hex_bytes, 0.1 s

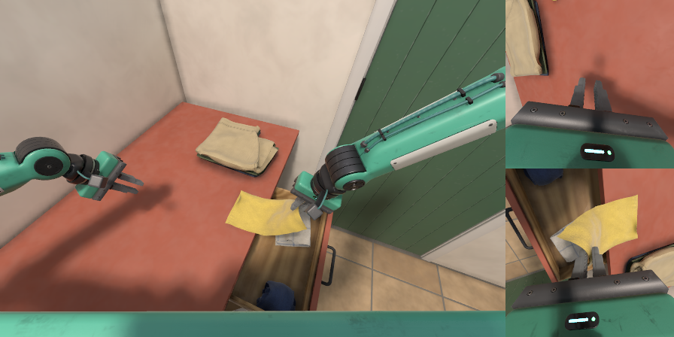R 127 499 298, -30 95 12, -87 -33 36, 10. L -338 471 352, 39 87 31, -55 49 -68, 17. Base. Head 0 48. Camera 1444, 0 75 67, 100 0 0

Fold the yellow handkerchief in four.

80280D7F781C8017FEFEF800800800800800800D8F800800800800800
